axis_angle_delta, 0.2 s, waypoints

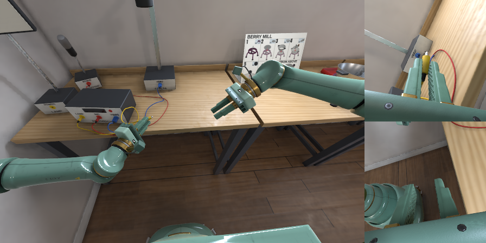R 482 -166 153, -11 77 -63, 99 2 -14, 29. L 510 111 100, 89 -45 -7, -19 -22 -96, 11. Base. Head -5 48. Camera 158 -7 479, 67 -6 -74, -9 -100 0

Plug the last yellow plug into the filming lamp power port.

right position: -4.1 -2.5 -0.8; rotation: 0.52 0.20 -0.83 3.3
left position: -1.3 5.1 -0.8; rotation: -0.45 0.16 0.88 8.5; gripper: 0.0
base: 0.0 0.0 0.0
